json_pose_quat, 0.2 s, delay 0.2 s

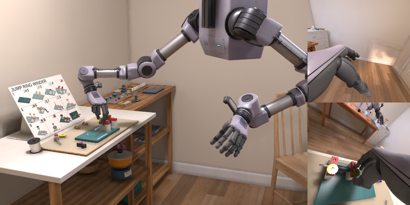R 521 -361 95, 1 1 -100, -41 91 1, 32, tips 15 23 124, 23 70 125, 5 70 125, -11 40 66, -27 38 59. L 244 364 165, 72 -6 -69, -24 -95 -18, 96, tips 15 12 123, 26 -105 124, 5 -106 125, -16 -106 122, -40 -102 103. Base. Camera 823 1462 619, -30 -92 -24, -95 31 -2
{"right": {"position": [0.521, -0.361, 0.095], "rotation": [0.005, -0.211, 0.978, 0.004], "gripper": 0.032, "thumb": [0.015, 0.023, 0.124], "index": [0.023, 0.070, 0.125], "middle": [0.005, 0.070, 0.125], "ring": [-0.011, 0.040, 0.066], "little": [-0.027, 0.038, 0.059]}, "left": {"position": [0.244, 0.364, 0.165], "rotation": [0.033, -0.907, 0.147, -0.394], "gripper": 0.096, "thumb": [0.015, 0.012, 0.123], "index": [0.026, -0.105, 0.124], "middle": [0.005, -0.106, 0.125], "ring": [-0.016, -0.106, 0.122], "little": [-0.040, -0.102, 0.103]}, "base": [0.000, 0.000, 0.000]}

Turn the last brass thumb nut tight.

{"right": {"position": [0.515, -0.363, 0.095], "rotation": [-0.006, -0.202, 0.979, -0.002], "gripper": 0.025, "thumb": [0.015, 0.027, 0.124], "index": [0.023, 0.066, 0.125], "middle": [0.005, 0.065, 0.125]}, "left": {"position": [0.243, 0.364, 0.164], "rotation": [0.032, -0.907, 0.147, -0.394]}}
